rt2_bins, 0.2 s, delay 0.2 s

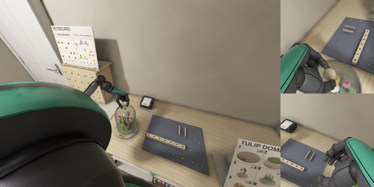R 420 -161 480, -18 38 -91, 91 42 -1, 30, tips 15 24 125, 21 69 126, 4 70 125, -12 70 122, -28 72 109. L 323 435 259, -17 -38 -91, -94 34 3, 11, tips 14 -29 124, 15 -65 125, 7 -45 63, -10 -43 56, -22 -41 51. Base. Head 42 38. Camera 66 58 715, 58 53 -62, 67 -74 0

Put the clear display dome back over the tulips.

0 128 128 128 128 128 128 175 128 128 128 128 128 128 128 128 128 128 128 128 128 128 128 125 129 125 127 125 128 255 128 128 128 128 128 128 128 128 128 128 128 128 128 128 128 128 128 128 128 128
